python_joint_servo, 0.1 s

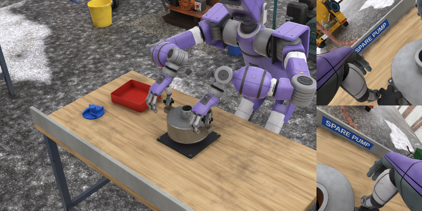R joints 106 34 -64 109 -135 102 -107, 569 -106 157, -1 1 -100, 98 -22 -1, 47, tips 12 20 124, 22 82 125, 4 83 125, -12 83 122. L joints 117 45 -77 110 60 -77 54, 569 113 158, 0 0 -100, -98 20 0, 49, tips 18 -19 124, 21 -83 126, 4 -83 126, -12 -83 122. Torso joints 356. Base. Camera 1634 1051 1200, -56 -62 -55, -70 71 -8
right.servo_j([1.851, 0.592, -1.117, 1.896, -2.348, 1.778, -1.874])
right.gripper.move(0.047)
right.move_thumb(0.012, 0.020, 0.124)
right.move_index(0.022, 0.082, 0.125)
right.move_middle(0.004, 0.083, 0.125)
right.move_ring(-0.012, 0.083, 0.122)
left.servo_j([2.034, 0.781, -1.347, 1.917, 1.049, -1.349, 0.935])
left.gripper.move(0.049)
left.move_thumb(0.018, -0.019, 0.124)
left.move_index(0.021, -0.083, 0.126)
left.move_middle(0.004, -0.083, 0.126)
left.move_ring(-0.012, -0.083, 0.122)
torso.move(0.356)
base.move(0.000, 0.000, 0.000)

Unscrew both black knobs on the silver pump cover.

right.servo_j([1.892, 0.603, -1.187, 1.985, -2.321, 1.898, -1.635])
right.gripper.move(0.055)
right.move_thumb(0.017, 0.012, 0.125)
right.move_middle(0.004, 0.083, 0.126)
left.servo_j([2.027, 0.823, -1.344, 2.023, 1.044, -1.375, 0.986])
left.gripper.move(0.054)
left.move_thumb(0.013, -0.013, 0.124)
left.move_index(0.021, -0.083, 0.125)
